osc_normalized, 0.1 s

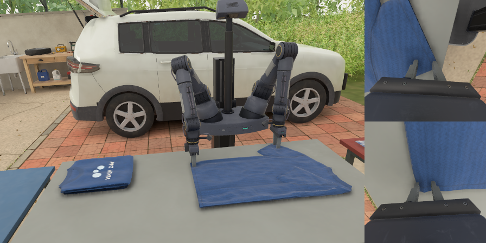R 429 -304 14, 0 0 -100, 100 1 0, 31. L 312 207 14, 0 0 -100, -100 -1 0, 37. Base. Camera 1630 -439 747, -92 7 -38, 9 99 -5

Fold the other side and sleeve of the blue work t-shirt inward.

[0.010, 0.001, 0.001, -0.002, -0.006, -0.001, 0.62, 0.008, 0.001, 0.000, 0.000, 0.000, 0.000, 0.51, 0.000, 0.000, 0.000]
